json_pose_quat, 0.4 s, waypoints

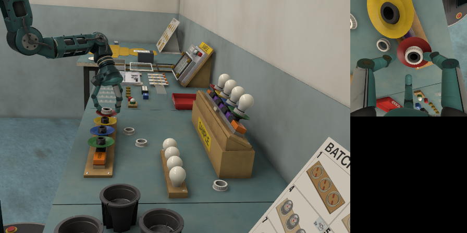R 373 179 881, 10 2 -99, -64 77 -5, 66, tips 0 -40 152, 38 22 153, -35 20 153. Base. Camera 643 -1067 1318, -2 94 -34, 100 5 7
{"arm": {"position": [0.373, 0.179, 0.881], "rotation": [0.051, -0.342, 0.938, -0.007], "gripper": 0.066, "thumb": [0.000, -0.040, 0.152], "index": [0.038, 0.022, 0.153], "middle": [-0.035, 0.020, 0.153]}, "base": [0.000, 0.000, 0.000]}

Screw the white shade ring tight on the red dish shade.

{"arm": {"position": [0.407, 0.191, 0.882], "gripper": 0.063, "thumb": [0.000, -0.040, 0.153], "index": [0.033, 0.018, 0.152]}}
